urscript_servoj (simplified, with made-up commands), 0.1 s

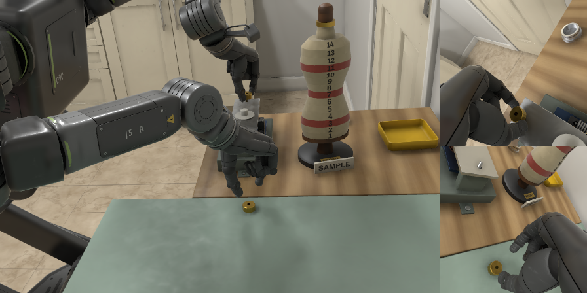R joints 95 67 -93 113 83 -47 4, 491 -226 54, 0 0 -100, 72 70 0, 18, tips 15 24 125, 15 70 126, 7 43 74, -10 41 66, -22 39 59. L joints 117 12 -109 103 84 -103 146, 475 69 103, 0 1 -100, -52 -86 0, 8, tips 16 -31 125, 16 -64 126, 6 -44 64, -10 -42 57, -22 -42 52. Torso joints 182. Base. Camera 560 -923 518, -14 87 -48, 99 10 -10
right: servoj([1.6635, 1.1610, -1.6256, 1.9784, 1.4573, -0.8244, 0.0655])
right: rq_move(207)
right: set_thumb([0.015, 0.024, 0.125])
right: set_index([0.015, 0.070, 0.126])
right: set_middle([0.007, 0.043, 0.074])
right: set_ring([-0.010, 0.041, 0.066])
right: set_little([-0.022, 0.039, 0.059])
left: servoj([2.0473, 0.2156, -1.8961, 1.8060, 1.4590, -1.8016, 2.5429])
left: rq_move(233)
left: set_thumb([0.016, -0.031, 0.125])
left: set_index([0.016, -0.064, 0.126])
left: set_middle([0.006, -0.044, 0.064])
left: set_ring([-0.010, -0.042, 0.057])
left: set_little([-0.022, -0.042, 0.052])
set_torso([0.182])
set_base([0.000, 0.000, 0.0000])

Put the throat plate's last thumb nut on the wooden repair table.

right: servoj([1.6654, 1.1620, -1.6247, 1.9802, 1.4577, -0.8259, 0.0662])
right: rq_move(208)
right: set_index([0.015, 0.071, 0.126])
right: set_little([-0.021, 0.039, 0.059])
left: servoj([2.0921, 0.2301, -1.8983, 1.8082, 1.4569, -1.7706, 2.4657])
left: rq_move(255)
left: set_thumb([0.017, -0.038, 0.123])
left: set_index([0.017, -0.057, 0.124])
left: set_middle([0.006, -0.044, 0.065])
left: set_ring([-0.010, -0.042, 0.058])
left: set_little([-0.021, -0.041, 0.053])
set_base([0.000, 0.000, 0.0004])
